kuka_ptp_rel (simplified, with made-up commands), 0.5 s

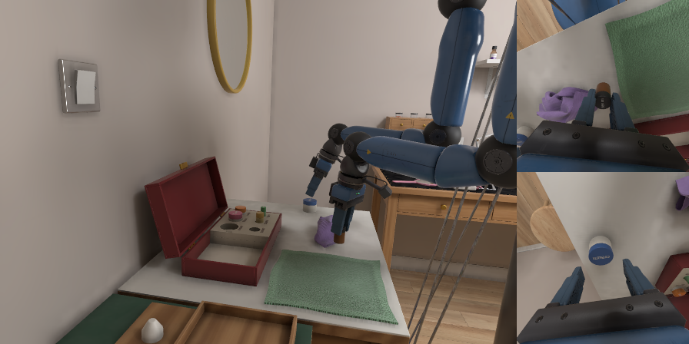R joints 27 -5 98 10 -73 -29, 450 -363 82, 37 0 -93, 0 100 0, 70. L joints -44 -3 96 -2 -85 14, 350 -35 72, 12 -7 -99, 50 87 0, 28. Torso joints 794. Base. Camera 388 845 404, 21 -96 -21, -98 -22 3

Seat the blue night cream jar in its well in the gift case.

L: PTP_REL {A1 8.99, A2 11.42, A3 -6.65, A4 -0.38, A5 -5.11, A6 3.03}
L: GRIP(24.4)
